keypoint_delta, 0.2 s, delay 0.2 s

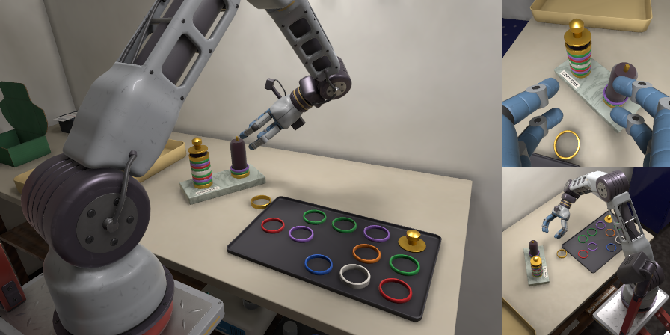R -19 341 896, -76 60 25, 32 1 95, 54, tips 18 -35 147, 18 35 146, -18 35 146, -18 -35 147. Base. Camera 524, -3 44 90, 100 7 0

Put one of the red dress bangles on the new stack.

R537502418529536488535535496t500500500i500500500m500500500r500500500 B500500500
